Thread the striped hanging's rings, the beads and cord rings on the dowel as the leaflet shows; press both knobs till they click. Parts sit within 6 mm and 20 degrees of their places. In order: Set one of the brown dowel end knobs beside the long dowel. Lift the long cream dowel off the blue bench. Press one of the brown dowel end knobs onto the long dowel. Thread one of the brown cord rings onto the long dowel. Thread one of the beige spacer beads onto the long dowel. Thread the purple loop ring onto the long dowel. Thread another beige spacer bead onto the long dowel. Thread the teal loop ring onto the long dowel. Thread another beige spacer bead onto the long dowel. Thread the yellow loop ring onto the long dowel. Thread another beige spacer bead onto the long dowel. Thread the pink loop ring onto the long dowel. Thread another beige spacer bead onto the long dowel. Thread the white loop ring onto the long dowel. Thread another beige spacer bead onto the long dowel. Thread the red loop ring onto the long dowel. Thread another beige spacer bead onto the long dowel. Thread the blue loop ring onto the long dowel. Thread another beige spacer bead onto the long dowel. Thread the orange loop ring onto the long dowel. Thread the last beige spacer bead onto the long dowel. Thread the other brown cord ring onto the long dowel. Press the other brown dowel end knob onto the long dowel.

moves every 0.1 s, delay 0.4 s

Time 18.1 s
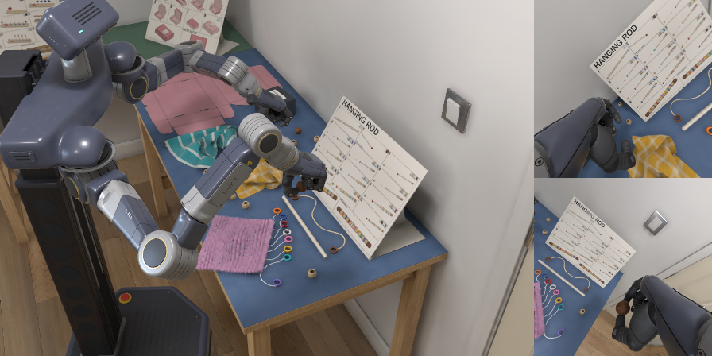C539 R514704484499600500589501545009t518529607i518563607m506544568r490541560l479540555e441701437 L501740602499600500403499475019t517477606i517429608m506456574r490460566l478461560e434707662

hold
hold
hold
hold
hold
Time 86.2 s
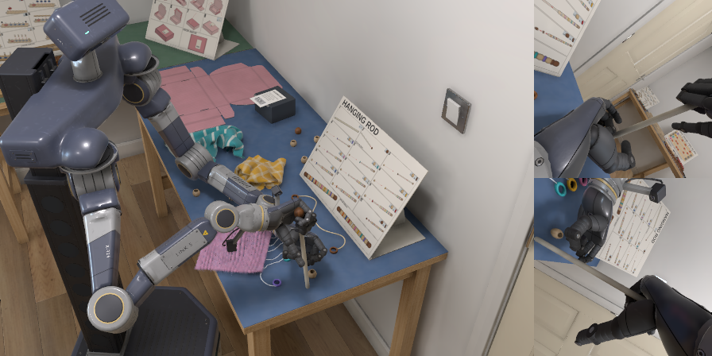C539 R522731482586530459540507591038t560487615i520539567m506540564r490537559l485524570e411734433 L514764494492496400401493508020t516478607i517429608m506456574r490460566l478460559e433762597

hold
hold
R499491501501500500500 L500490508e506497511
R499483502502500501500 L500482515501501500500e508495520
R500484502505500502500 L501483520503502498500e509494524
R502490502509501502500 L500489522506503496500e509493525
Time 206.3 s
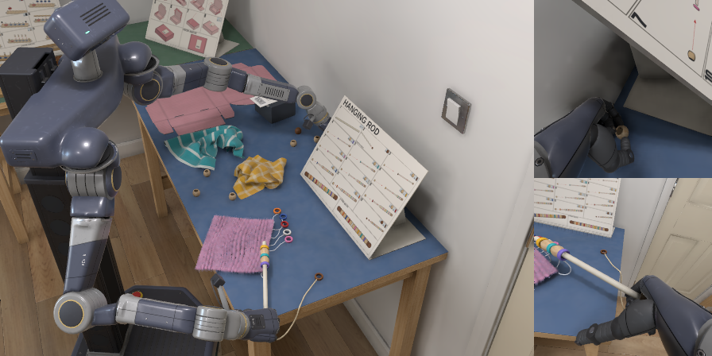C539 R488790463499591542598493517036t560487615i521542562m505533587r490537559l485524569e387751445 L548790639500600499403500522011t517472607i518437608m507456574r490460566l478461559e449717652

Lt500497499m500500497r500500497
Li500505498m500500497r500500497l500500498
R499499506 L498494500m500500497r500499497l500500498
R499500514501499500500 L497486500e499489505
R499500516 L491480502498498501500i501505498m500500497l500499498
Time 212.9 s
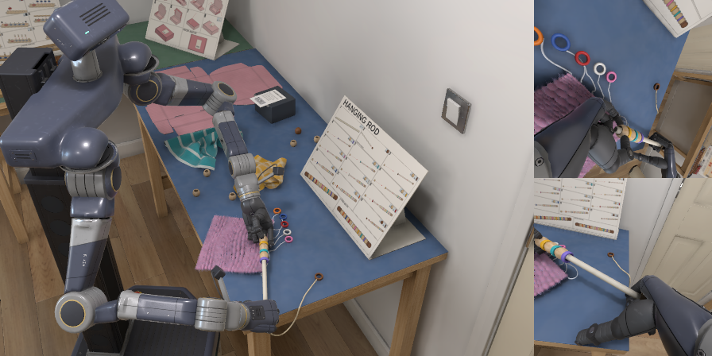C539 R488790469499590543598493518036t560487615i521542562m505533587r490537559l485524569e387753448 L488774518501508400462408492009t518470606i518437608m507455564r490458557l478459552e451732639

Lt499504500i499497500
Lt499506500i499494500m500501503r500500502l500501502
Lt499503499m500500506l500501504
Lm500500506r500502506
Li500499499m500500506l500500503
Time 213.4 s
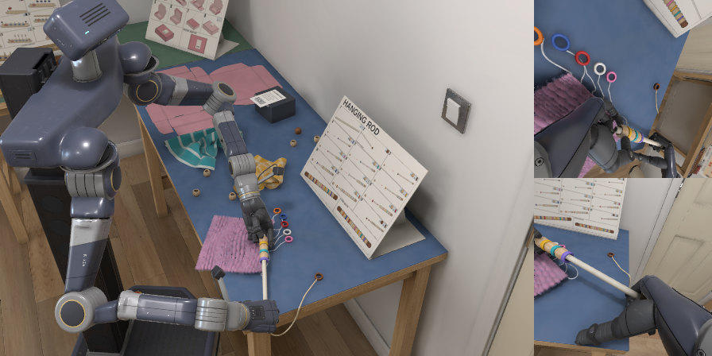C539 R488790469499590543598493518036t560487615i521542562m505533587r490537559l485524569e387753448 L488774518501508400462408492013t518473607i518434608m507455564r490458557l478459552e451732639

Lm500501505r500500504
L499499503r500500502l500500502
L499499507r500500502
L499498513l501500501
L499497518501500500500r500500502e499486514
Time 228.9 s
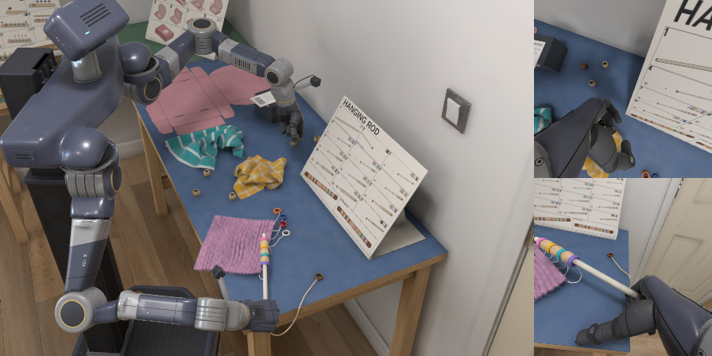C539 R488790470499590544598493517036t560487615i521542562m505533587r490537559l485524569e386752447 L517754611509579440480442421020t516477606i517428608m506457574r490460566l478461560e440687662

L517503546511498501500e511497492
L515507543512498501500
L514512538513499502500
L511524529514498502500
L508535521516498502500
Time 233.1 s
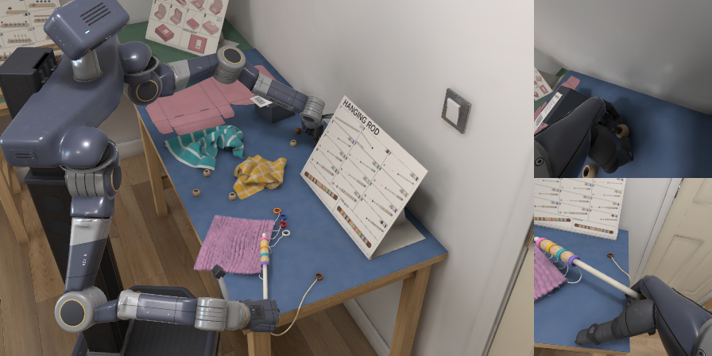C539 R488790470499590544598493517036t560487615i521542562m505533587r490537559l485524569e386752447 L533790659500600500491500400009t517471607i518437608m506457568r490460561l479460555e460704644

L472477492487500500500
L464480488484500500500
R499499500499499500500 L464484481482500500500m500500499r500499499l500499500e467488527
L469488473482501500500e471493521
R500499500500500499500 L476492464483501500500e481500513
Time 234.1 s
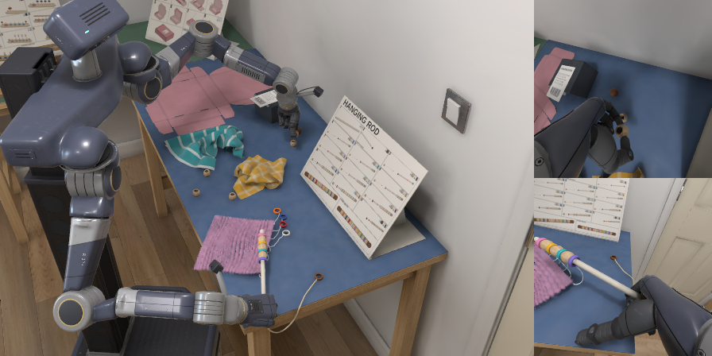C539 R487788472499590543598492518036t560487615i521542562m505533587r490537559l485524569e385753448 L511773638502591459490459409009t517471607i518437608m506456565r490458558l478458552e438692664

L486500451485500500500
R499500500 L487500451485501500500e500515499
L487500451485501500500e502516497
L486500451485500500500e501518497
L486500450485500499500e501521496
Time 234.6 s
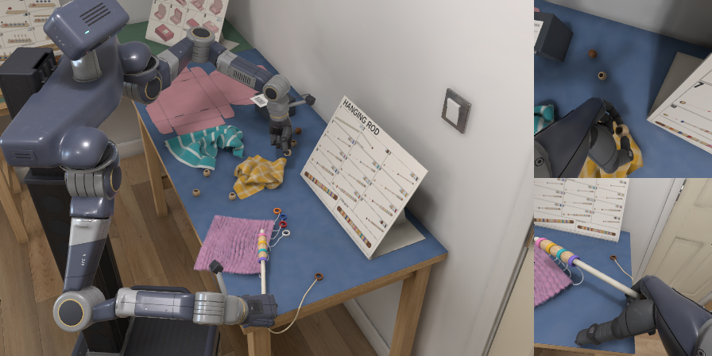C539 R487788472499590543598492518036t560487615i521542562m505533587r490537559l485524569e385753448 L505773610502576435490435424009t517471607i518437608m506456565r490458558l478458552e436699664

L486500451485500499500e501522495
L486500451485500500500e502524493
L486500451485500500500e503525491
L486500450485500500500e504526489
L486501451485500499500e504526487
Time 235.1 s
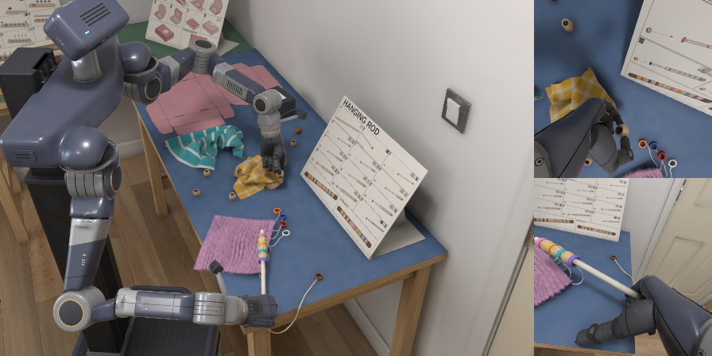C539 R487788472499590543598493518036t560487615i521542562m505533587r490537559l485524569e385753448 L498772582503555417489417445009t517471607i518437608m506456565r490458558l478458552e437709662

L487501451485500499500e504526485
L487500451485500500500e504527483
L487500452486501500500e504527481
L487501455486500499500e503526480
L490500465489500499500
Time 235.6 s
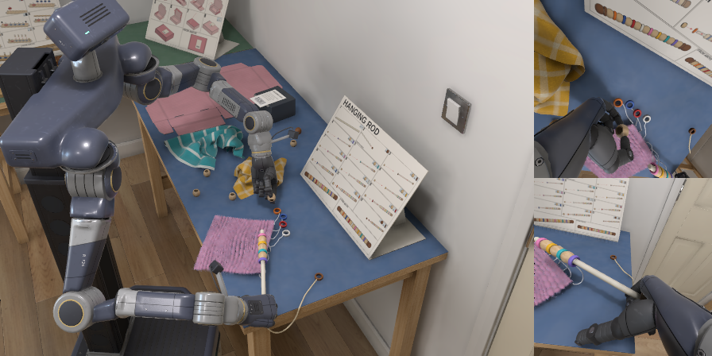C539 R487788472499590543598493518036t560487615i521542562m505533587r490537559l485524569e385753448 L492772554503530405488405470009t517471607i518437608m506456565r490458558l478458552e439723656

L493500477493500500500
L496500488496500500500
hold
hold
hold
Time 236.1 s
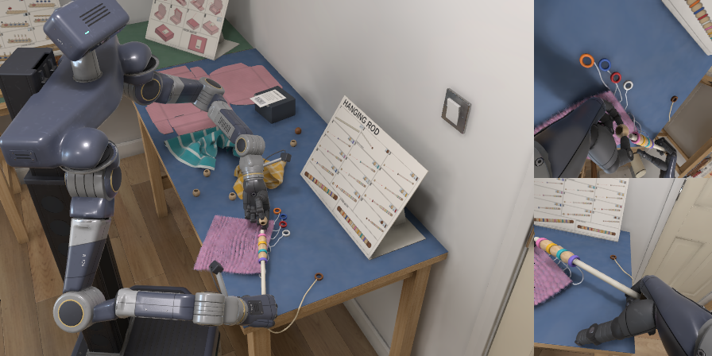C539 R487788472499590543598493518036t560487615i521542562m505533587r490537559l485524569e385753448 L487771532503508400487401492009t517471607i518437608m506456565r490458558l478458552e441735647

hold
L499500500497500500500
L499501499494500500500
L498501496
L498501493
L499500490
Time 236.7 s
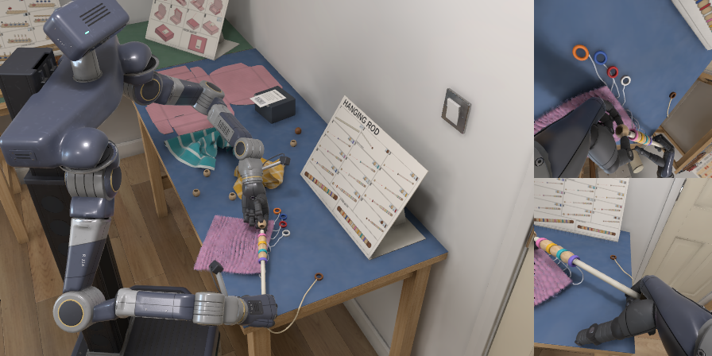C539 R487788472499590543598493518036t560487615i521542562m505533587r490537559l485524569e385753448 L487771531503506400487401493009t517471607i518437608m506456565r490458558l478458552e440736646

L500500490499500500500
L500500490
L499500490e509498493
L499500490e510497493
L500500490e507500492
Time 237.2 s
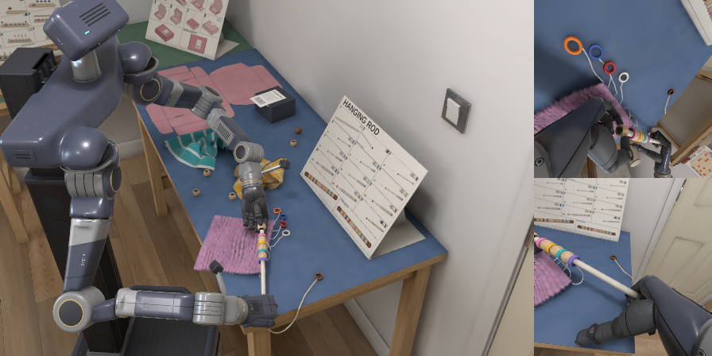C539 R487788472499590543598493518036t560487615i521542562m505533587r490537559l485524569e385753448 L486772528503501400487401498009t517471607i518437608m506456565r490458558l478458552e440739644

L499500490
L499500491
L499500495
hold
hold
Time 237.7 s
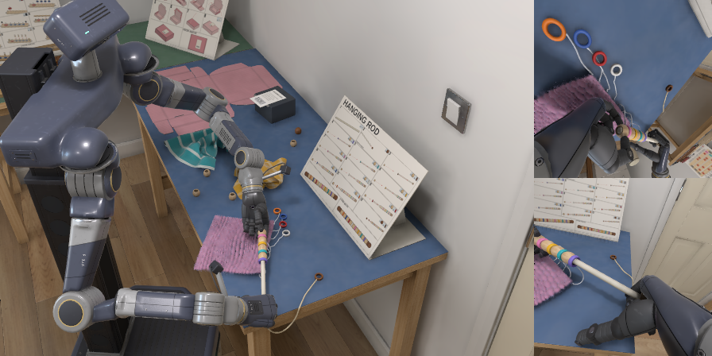C539 R487788472499590543598493518036t560487615i521542562m505533587r490537559l485524569e385753448 L487772522503501400487401499009t517471607i518437608m506456565r490458558l478458552e444739640

hold
hold
Lt501498499i501504498
Lt500499499i500502499
Lt500501500i500499500
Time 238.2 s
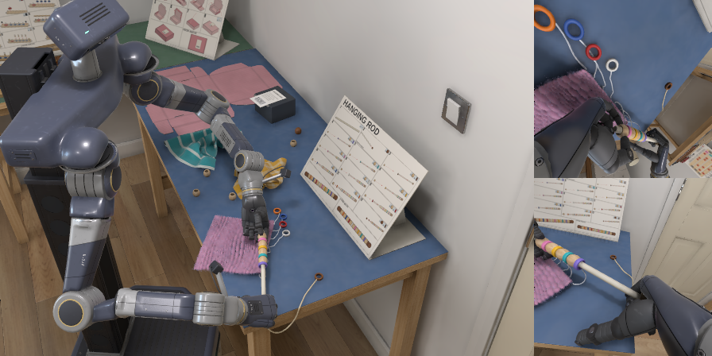C539 R487788472499590543598493518036t560487615i521542562m505533587r490537559l485524569e385753448 L487772520503501400487401499009t517471607i518437608m506456565r490458558l478458552e445739639

Lt499502500i499498500
Lt499504501i500497500
Lt500505501i500496499
Lt499506500i499494499m500501504r500501503l500502502
Lt500503499m500500506r500503503l500502503
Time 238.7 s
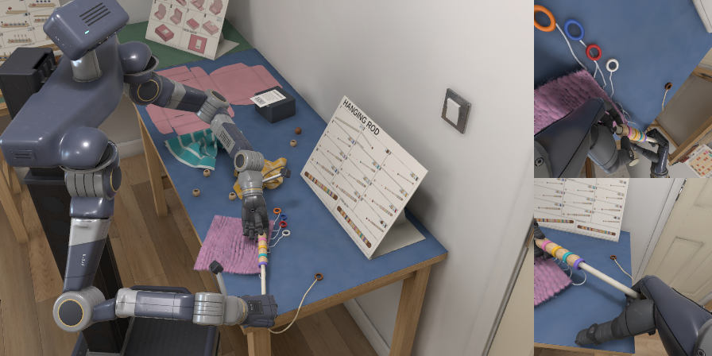C539 R487788472499590543598492518036t560487615i521542562m505533587r490537559l485524569e385753448 L487772520503501400487401499011t518471607i518436608m506456565r490458558l478458552e445739639

Lm500500506r500501506l500501502
Li500499500m500500505l500500502
Lm500500504
L499499504r500500502l500500502
L499499508r500500502
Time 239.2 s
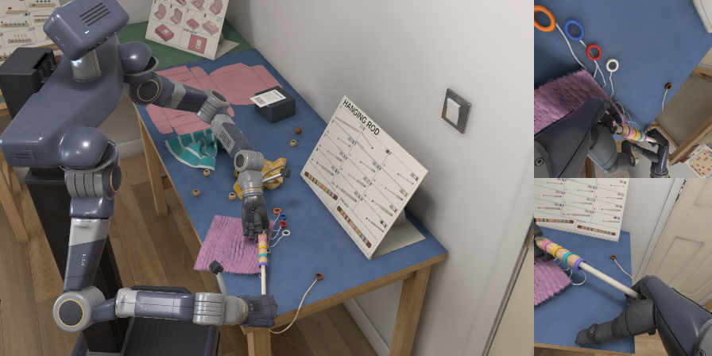C539 R487788472499590543598493518036t560487615i521542562m505533587r490537559l485524569e385753448 L487772520503501400487401499020t517478607i517429608m506456569r490460560l478460555e445739639

L499499515501501499500l500500502
L499498520
L501498520504501499500r500500501l501500502
R499499501 L503499516508503497500e508484508
R499499503 L505500511512505496500e519477503
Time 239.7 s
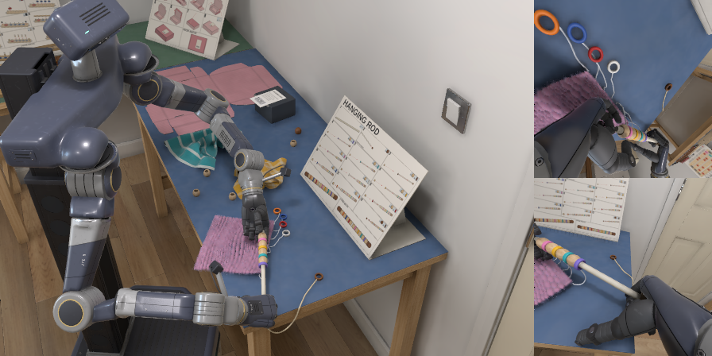C539 R487788472499590543598493518036t560487615i521542562m505533587r490537559l485524569e385753448 L487772522503501400487401499020t517478607i517429608m506456574r490460565l478460557e443739641

R500499505 L507502507515505495500l500501501e524476497
R500499506500500501500 L508501506516505494500e526474493
R499499507 L508501505516506494500
L508501505517506494500
L507502505517506494500
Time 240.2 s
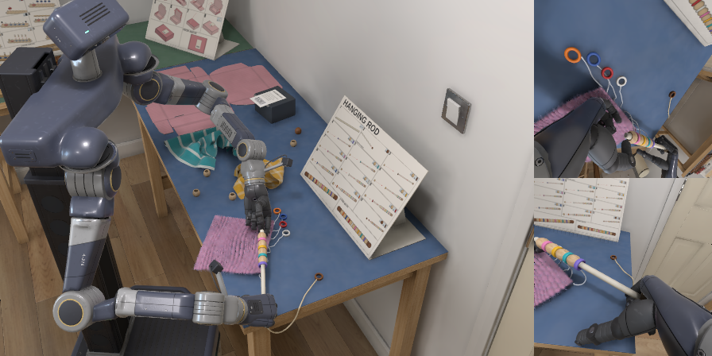C539 R487788473499590543598492518036t560487615i521542562m505533587r490537559l485524569e385753448 L488773531497516401482403485020t517478607i517429608m506456574r490460566l479460559e448730644

L507502505517506494500
L507502504517506494500
L507502504516506494500e519476481
L507502505516506494500
L507502505517506494500
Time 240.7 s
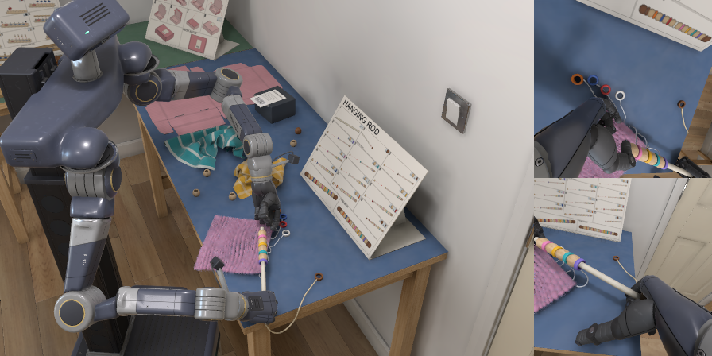C539 R487788475498590543598493518036t560487615i521542562m505533587r490537559l485524569e386753449 L493775534490546412469414459020t517478607i517429608m506456574r490460566l478461560e460717638

L507502504517506494500
L506502503517506494500
L506503504517506494500
L506503504516506494500e510484472
L506503504516505494500e508487473
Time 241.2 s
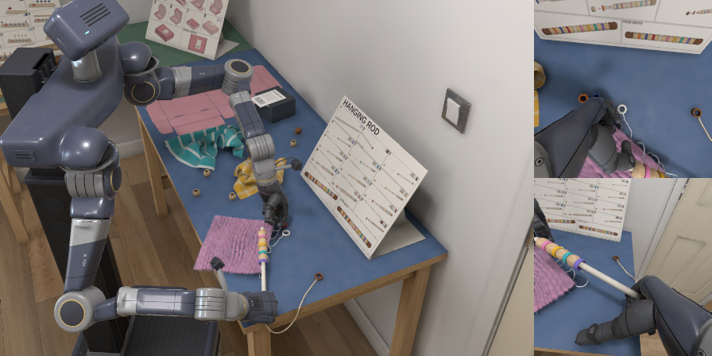C539 R487788475498590543598493518036t560487615i521542562m505533587r490537559l485524569e385753449 L497778537487572432455435439020t517478607i517429608m506456574r490460566l478461560e469706627

L506502504517505494500e507489470
L505503503517506494500
L504502502516506494500
L503501501516506494500
L502501501516506494500
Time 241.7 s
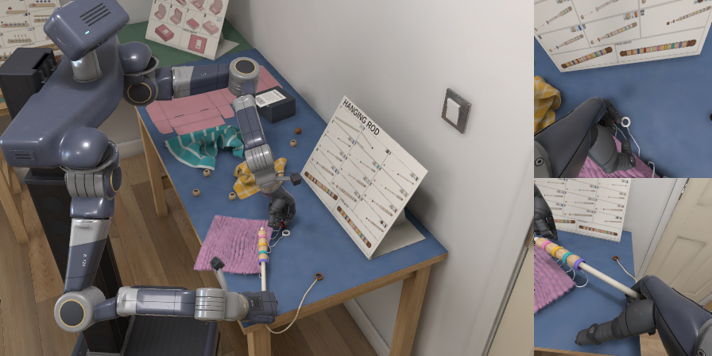C539 R487788474498590543598493518036t560487615i521542562m505533587r490537559l485524569e385753449 L501780540490591460442462428020t517478607i517429608m506456574r490460566l478461560e475699612

L501502501515505494500
L501501501512504495500
L500500501508503497500
hold
L499500501
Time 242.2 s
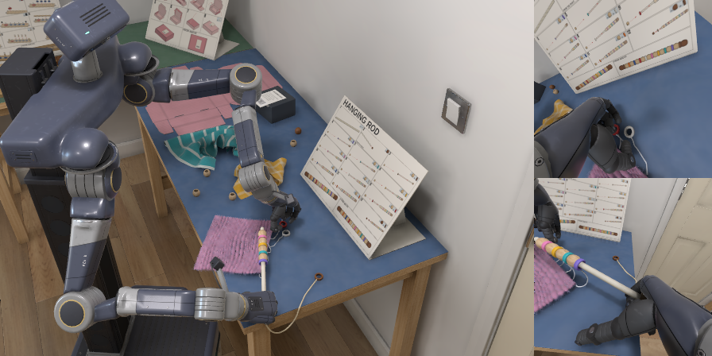C539 R487788474498590543598493518036t560487615i521542562m505533587r490537559l485524569e385753448 L503782542497599490431491428020t517478607i517429608m506456574r490460566l478461560e476697596

hold
hold
hold
L499501501500492500500e499500493
L499503502500485500500
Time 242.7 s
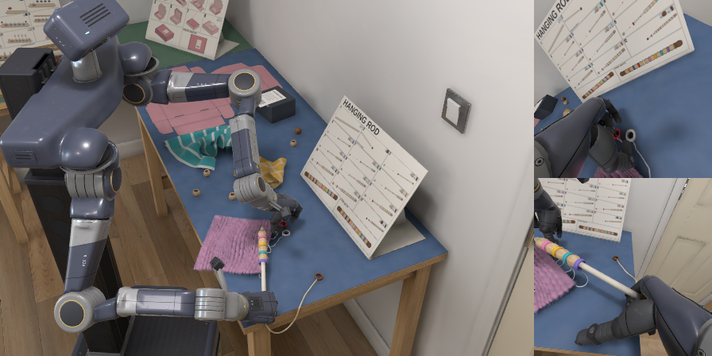C539 R487788474498590543598493518036t560487615i521542562m505533587r490537559l485524569e385753448 L504782542501600500429501430020t517478607i517429608m506456574r490460566l478461560e476697593

L499504502500483500500
L499505502500483501500
L499507501500486500500
L499509501500489500500
L499510501500493500500
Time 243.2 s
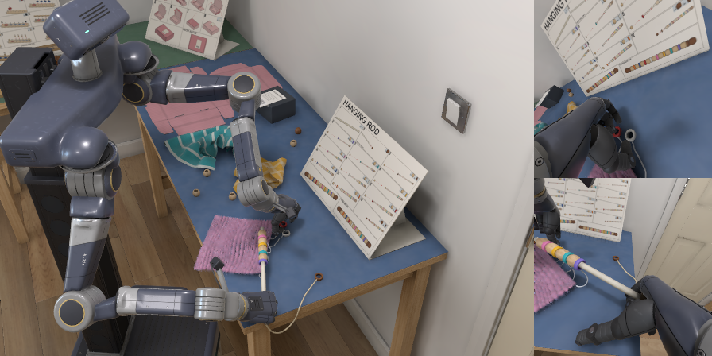C539 R487788474498590543598493518036t560487615i521542562m505533587r490537559l485524569e385753449 L504783543500600500442501419020t517478607i517429608m506456574r490460566l478461560e475699589

L499511502
L499509501
L499506501
L499503501
hold
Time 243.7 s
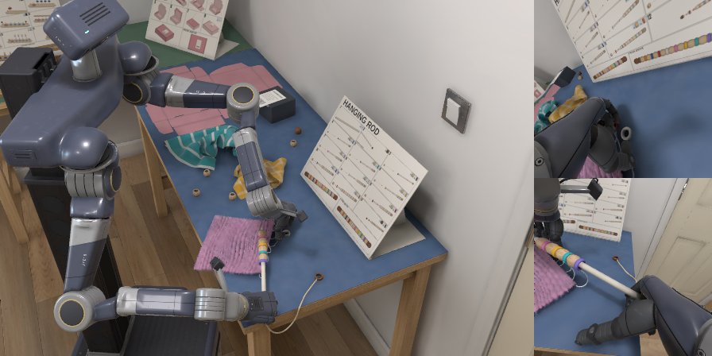C539 R487788474498590543598493518036t560487615i521542562m505533587r490537559l485524569e385753449 L504789543500600501457500410020t517478607i517429608m506456574r490460566l478461560e474705586

hold
Lt500496500i500504500
Lt500495500i500505500
hold
Li501505500
Li501505500
Lt501498500i501505500
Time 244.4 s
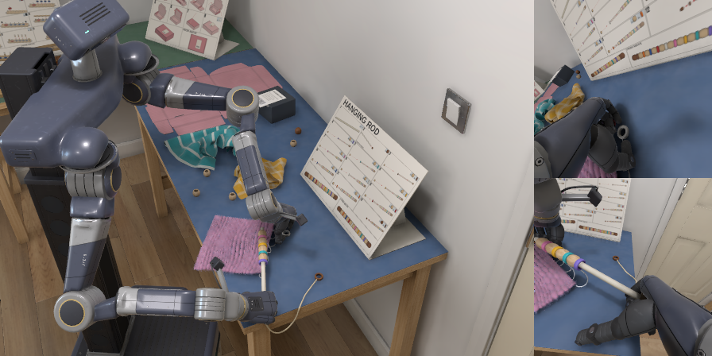C539 R487788474498590543598493518036t560487615i521542562m505533587r490537559l485524569e385753449 L504790543500600501457500410018t517476607i517430608m506456574r490460566l478461560e474706585

Lt500497500i500505500
Lt500500499i500501499
Lt500497498i500504498m500500499r500500498l500500498
Lt501496498i501505498m500500497r500500497l501500497
hold
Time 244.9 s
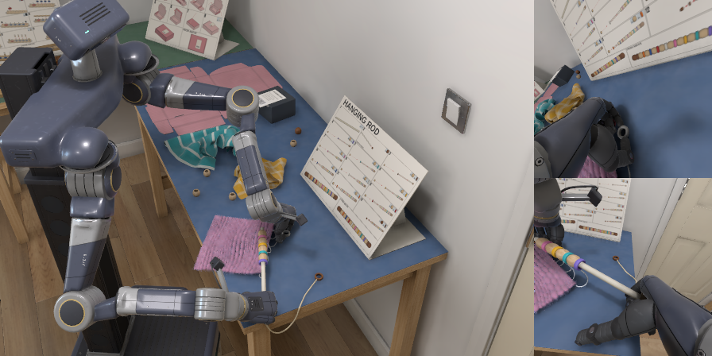C539 R487788474498590543598493518036t560487615i521542562m505533587r490537559l485524569e385753449 L504790543500600500457500410011t517472607i518437608m506456574r490460566l478461560e474706585

Lm500500497r500500497l501499497
Lt500496498m500500497r500500497
Lm500500497l500500498
Li501506498m500500497r500500497l500500498
L500499501
